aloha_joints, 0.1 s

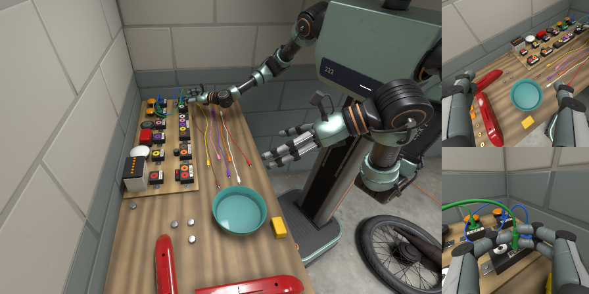R joints -19 39 88 126 51 16, 441 -652 93, 58 -79 -17, -80 -60 4, 4, tips 0 -12 128, 12 9 130, -12 10 130. L joints 22 4 136 40 -109 60, 499 116 365, 56 -56 -61, -79 -57 -22, 126, tips 0 75 145, 12 -74 147, -12 -74 147. Torso joints 783. Base. Camera 811 386 710, -37 -64 -67, -88 48 2
[0.387, 0.076, 2.370, 0.705, -1.898, 1.052, 1.00, 0.000, 0.075, 0.145, 0.012, -0.074, 0.147, -0.012, -0.074, 0.147, -0.336, 0.683, 1.537, 2.193, 0.897, 0.285, 0.03, 0.000, -0.012, 0.128, 0.012, 0.009, 0.130, -0.012, 0.010, 0.130, 0.783, 0.000, 0.000, 0.000]

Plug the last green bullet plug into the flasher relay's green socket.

[0.385, 0.079, 2.374, 0.708, -1.898, 1.055, 1.00, 0.000, 0.075, 0.145, 0.012, -0.074, 0.147, -0.012, -0.074, 0.147, -0.236, 0.679, 1.419, 2.193, 0.841, 0.251, 0.00, 0.000, -0.001, 0.121, 0.012, -0.002, 0.125, -0.012, 0.000, 0.125, 0.783, 0.000, 0.000, 0.000]
